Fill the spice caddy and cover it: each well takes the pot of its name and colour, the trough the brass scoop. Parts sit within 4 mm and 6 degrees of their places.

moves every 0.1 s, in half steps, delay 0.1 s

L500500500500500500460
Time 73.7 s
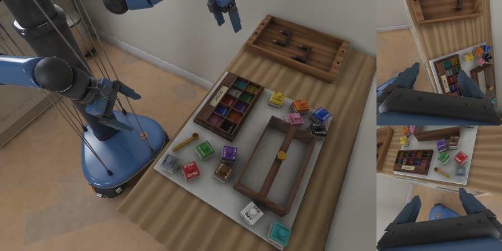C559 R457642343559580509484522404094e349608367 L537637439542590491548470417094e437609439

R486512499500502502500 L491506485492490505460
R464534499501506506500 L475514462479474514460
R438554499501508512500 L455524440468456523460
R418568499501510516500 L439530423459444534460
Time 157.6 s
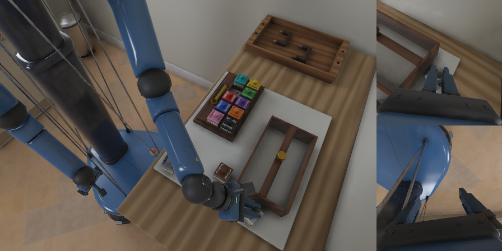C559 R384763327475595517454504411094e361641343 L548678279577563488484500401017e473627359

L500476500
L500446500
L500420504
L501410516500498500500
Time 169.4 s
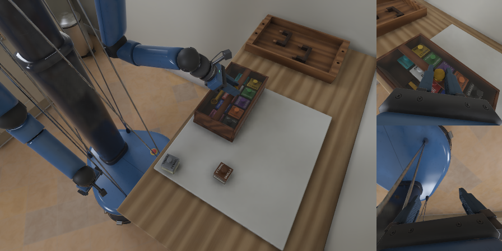C559 R384763327475595517454504411094e361641343 L544667387578563499499500400029e428644423

hold
hold
hold
hold
hold
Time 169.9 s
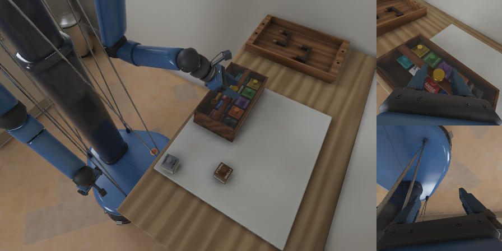C559 R384763327475595517454504411094e361641343 L544667387578563499499500400056e428644423

hold
L490470501
L480438502500500500538
L462424501
L448422501
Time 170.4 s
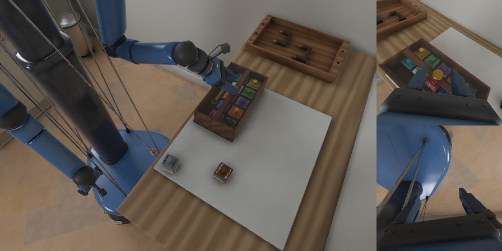C559 R384763327475595517454504411094e361641343 L541659387578563499499500400056e428644424

L448436503
L458458502
L478482500
L494496499
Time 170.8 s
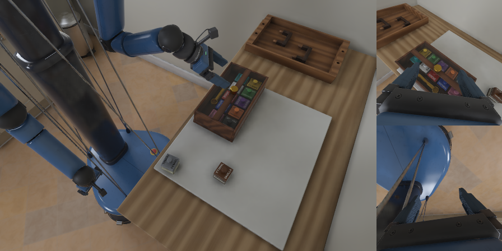C559 R384763327476595517454504411094e361641343 L530647387578563499499500400094e425642429

hold
hold
hold
hold
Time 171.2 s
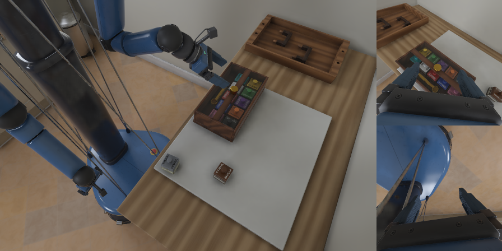C559 R384763327475595517454504411094e361641343 L530647387578563499499500400094e425642430

hold
hold
hold
hold
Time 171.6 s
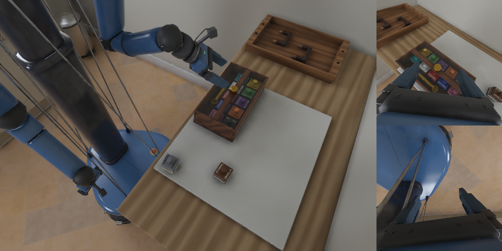C559 R384763327475595517454504411094e361641343 L530647387578563499499500400094e425642430

hold
hold
hold
hold
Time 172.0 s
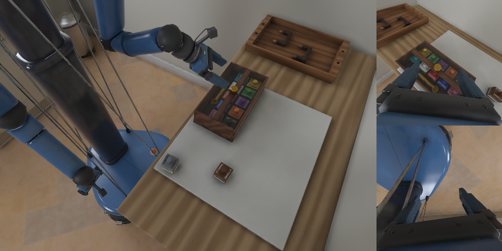C559 R384763327475595517454504411094e361641343 L530647387578563499499500400094e425642430

done
